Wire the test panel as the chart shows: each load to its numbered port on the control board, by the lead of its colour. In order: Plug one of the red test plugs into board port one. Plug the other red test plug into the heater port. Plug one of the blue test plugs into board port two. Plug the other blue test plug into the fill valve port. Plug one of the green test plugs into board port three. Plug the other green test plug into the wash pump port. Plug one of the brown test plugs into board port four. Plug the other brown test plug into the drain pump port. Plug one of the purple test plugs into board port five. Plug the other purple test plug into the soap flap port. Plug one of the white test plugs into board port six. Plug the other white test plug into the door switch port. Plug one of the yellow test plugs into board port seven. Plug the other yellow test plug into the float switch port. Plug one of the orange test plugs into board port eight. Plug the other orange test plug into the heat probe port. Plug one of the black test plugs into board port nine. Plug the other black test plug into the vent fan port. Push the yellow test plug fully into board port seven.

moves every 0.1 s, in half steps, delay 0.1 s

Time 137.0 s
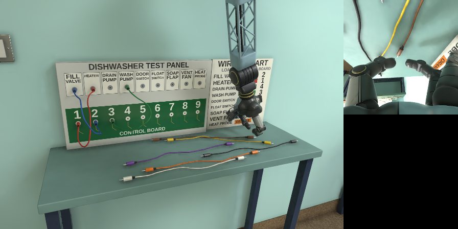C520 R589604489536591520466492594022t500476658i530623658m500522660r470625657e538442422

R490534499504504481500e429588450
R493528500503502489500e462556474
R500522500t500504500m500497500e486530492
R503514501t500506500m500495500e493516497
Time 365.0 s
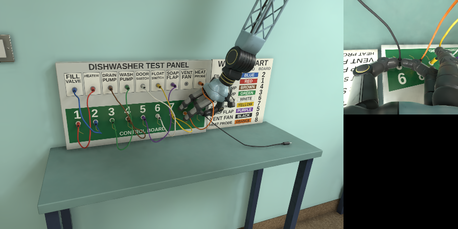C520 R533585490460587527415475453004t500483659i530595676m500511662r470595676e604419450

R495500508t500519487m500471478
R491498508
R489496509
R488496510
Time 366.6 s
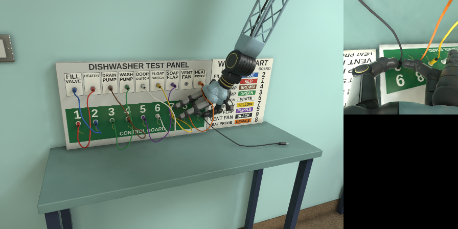C520 R532587489458585532415475454005t500483658i530621660m500511659r470618663e603421450

Ri500496504r500502498
R500504500i500496503
R501500502
R499498503
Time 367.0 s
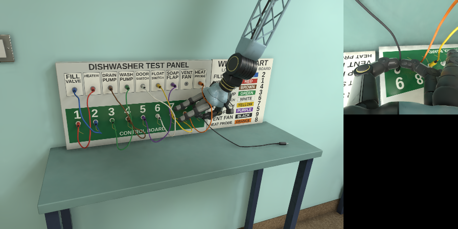C520 R532588488457584533415475453000t500485657i530616664m500507659r470615665e603422451

R499494506t500504498i500499501m500495498r500504497
R497492511i500498501m500494497r500503497
R495492515t500505498i500498502m500493497e508500502
R496494519t500505497i500498502m500492496r500501499
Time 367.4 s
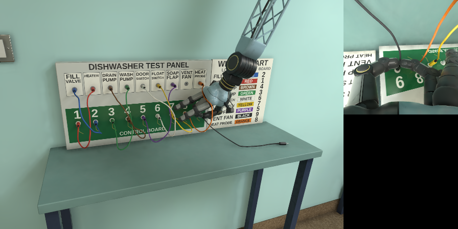C520 R532587488457585532415475453000t500485658i530615665m500507659r470617663e604422451

R494494525503500501500t500506497i500498502r500495503
R493494526t500507496i500499501m500491496r500494505
R493494523
R496496517t500508496i500501499m500489495r500496503
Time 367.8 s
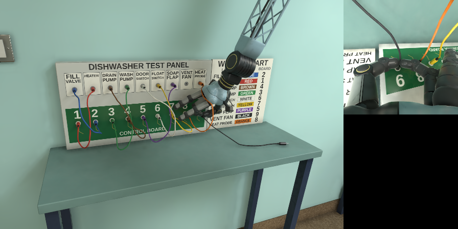C520 R531587490457585532415475453000t500485658i530614666m500507658r470614666e604422451

Rt500508495i500502498r500499500
Ri500501499m500488494
Rt500509495i500498502m500487494r500498501
R498500508i500495503m500487493r500496502
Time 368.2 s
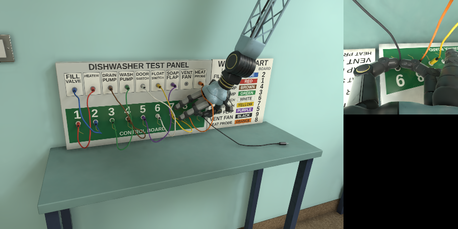C520 R531587490457584532415475453000t500485658i530615665m500507658r470611667e604422451

R499502503t500510494i500497502m500486492r500496503
R500502500
R501502497i500498501m500485492r500498501
R502500496t500506495i500501499m500492495r500503498
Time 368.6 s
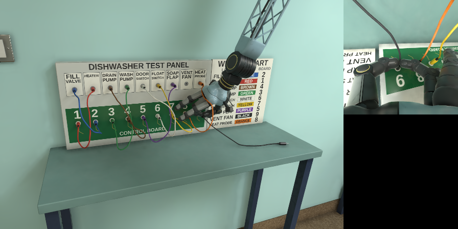C520 R532587490457584533415475453000t500485658i530611668m500507658r470607670e604422451

R502500496t500498499i500509493m500505499r500512492
R502500496t500492501i500514489m500514501r500515489
Rt500490501i500512491m500515502r500513490
Rt500493500r500505495
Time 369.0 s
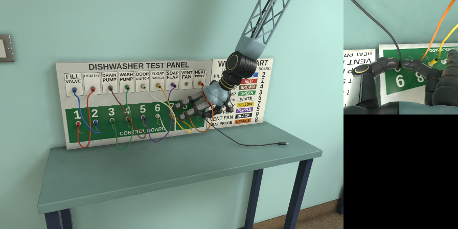C520 R532587489457584533415475453015t500479658i530622659m500518659r470620661e604422451

Rm500504501r500505496
Rr500505496
R502496499498500501500r500503497
R507492496498502504500r500503497
